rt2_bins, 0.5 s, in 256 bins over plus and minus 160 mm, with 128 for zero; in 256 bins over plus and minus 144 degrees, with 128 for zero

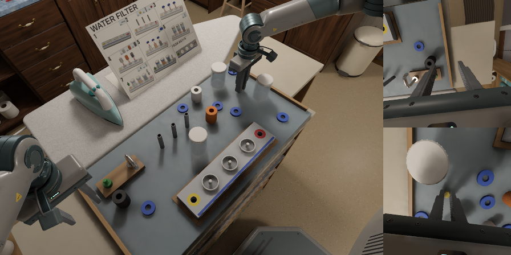R 646 -291 35, 0 0 -100, 1 100 0, 15. L 601 376 177, 0 0 -100, 0 100 0, 58. Base. Camera 304 285 738, 41 -37 -83, -70 -71 -3

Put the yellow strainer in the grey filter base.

0 100 195 155 128 128 128 236 128 128 128 128 128 128 139 128 128 128
